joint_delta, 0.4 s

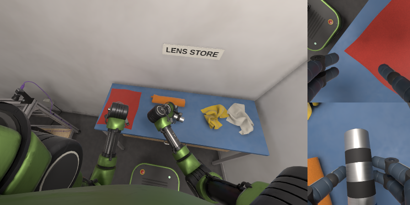R joints -41 3 98 -56 -85 -132, 476 -66 934, 12 -42 -90, -93 26 -24, 32, tips 0 -24 145, 12 26 146, -12 24 146. L joints -2 -17 129 -23 -79 -145, 393 253 961, -1 0 -100, 81 58 -1, 58, tips 0 38 145, 12 -37 146, -12 -37 146. Torso joints 720. Base. Camera 99 12 1710, 51 9 -86, 17 -99 0

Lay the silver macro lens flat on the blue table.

R472601363575511371485t500515495i500487497m500486496 Lt500500500i500500500m500500500 B500500500
